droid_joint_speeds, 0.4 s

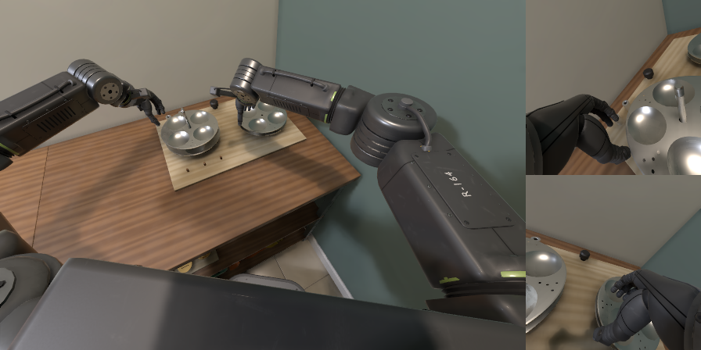R joints 87 -4 -92 63 56 -63 73, 613 148 95, -1 18 -98, 100 9 1, 60, tips 13 3 104, 18 75 105, 3 76 105, -10 76 102, -23 76 91. L joints 69 74 -69 97 65 -57 43, 565 407 98, 3 -12 -99, -97 -23 0, 41, tips 13 -11 105, 20 -65 105, 5 -65 105, -8 -34 56, -18 -33 50. Torso joints 663. Base. Camera 124 12 500, 55 7 -83, 13 -99 0

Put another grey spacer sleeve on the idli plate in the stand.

[0.01, 0.42, -0.05, 0.27, -0.13, -0.21, 0.47, 0.26, 0.000, 0.000, 0.000, 0.000, 0.000, 0.000, 0.000, 0.000, 0.000, 0.000, 0.000, 0.000, 0.000, 0.000, 0.000, 0.17, -0.49, -0.08, -0.81, 0.43, 0.09, -1.18, 0.54, 0.000, -0.003, 0.000, 0.000, 0.002, 0.000, 0.002, 0.000, 0.000, 0.000, 0.000, -0.003, 0.002, 0.000, 0.000, 0.003, 0.000, 0.000, 0.000]
